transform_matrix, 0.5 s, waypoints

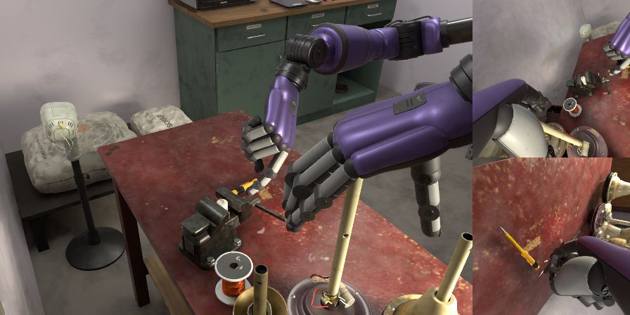R 956 50 109, 79 21 -57, -50 76 -41, 0, tips 57 137 165, 50 193 212, 9 71 112, -17 66 103, -38 66 95. L 645 457 310, -1 0 -100, -100 0 1, 168, tips 26 19 216, 37 -183 218, 7 -183 219, -22 -184 213, -49 -181 180. Camera 719 992 746, 20 -81 -55, -97 -25 1
right matrix: -0.349 -0.500 0.793 0.956 -0.613 0.762 0.211 0.050 -0.709 -0.412 -0.572 0.109; gripper: 0.000; thumb: 0.057 0.137 0.165; index: 0.050 0.193 0.212; middle: 0.009 0.071 0.112; ring: -0.017 0.066 0.103; little: -0.038 0.066 0.095
left matrix: -0.001 -1.000 -0.005 0.645 -1.000 0.001 0.001 0.457 -0.001 0.005 -1.000 0.310; gripper: 0.168; thumb: 0.026 0.019 0.216; index: 0.037 -0.183 0.218; middle: 0.007 -0.183 0.219; ring: -0.022 -0.184 0.213; little: -0.049 -0.181 0.180

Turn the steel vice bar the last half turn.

right matrix: -0.356 -0.512 0.782 0.874 -0.615 0.758 0.217 0.101 -0.704 -0.404 -0.585 0.106; thumb: 0.057 0.136 0.165; index: 0.050 0.192 0.213; little: -0.038 0.065 0.095
left matrix: 0.001 -1.000 -0.004 0.645 -1.000 -0.001 0.004 0.458 -0.004 0.004 -1.000 0.310
